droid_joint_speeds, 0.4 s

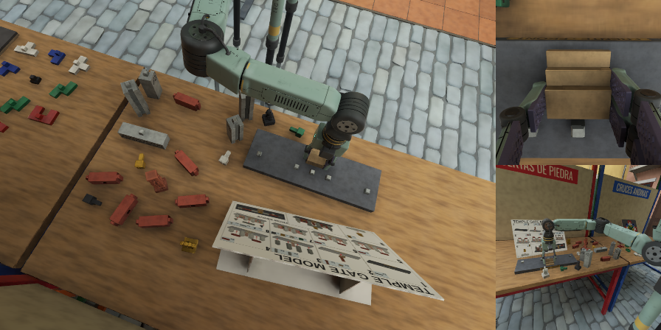R joints -12 97 -93 82 -82 88 -91, 578 470 44, 0 0 -100, -8 100 0, 53. Torso joints 615. Base. Camera 959 376 761, -35 -11 -93, -41 91 5

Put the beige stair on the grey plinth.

[0.00, 0.00, 0.00, -0.01, 0.00, 0.00, 0.00, 0.45, 0.000, 0.000, 0.000, 0.000]
